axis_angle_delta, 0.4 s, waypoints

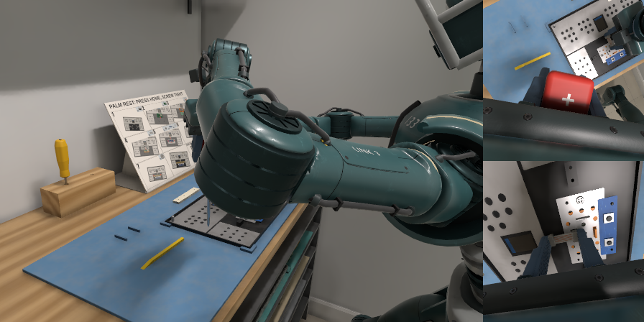R 504 24 29, 4 1 -100, -98 -17 -4, 40. L 455 237 242, 37 -22 -90, -51 -86 0, 42. Base. Camera 31 737 458, 53 -78 -33, -81 -58 5

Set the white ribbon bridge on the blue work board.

right position: 0.0 0.0 0.3; rotation: 0.10 -0.99 0.00 3.5; gripper: 0.1
left position: -0.1 0.0 0.1; gripper: 3.2
